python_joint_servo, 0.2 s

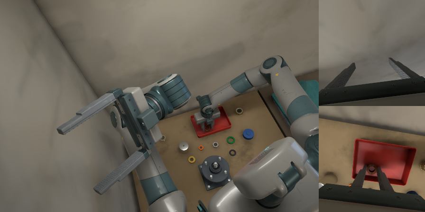R joints 77 27 -117 93 -106 59 -95, 567 -145 25, 0 0 -100, -20 -98 0, 39. L joints 91 0 -26 125 -111 -83 -166, 238 322 946, -36 88 30, -60 3 -80, 128. Torso joints 858. Camera -9 213 1379, 53 -12 -84, -45 -88 -16
right.servo_j([1.340, 0.470, -2.036, 1.625, -1.851, 1.025, -1.655])
right.gripper.move(0.039)
left.servo_j([1.585, -0.007, -0.449, 2.189, -1.942, -1.444, -2.897])
left.gripper.move(0.128)
torso.move(0.858)

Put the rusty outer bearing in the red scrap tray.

right.servo_j([1.338, 0.469, -2.036, 1.622, -1.851, 1.024, -1.656])
right.gripper.move(0.071)
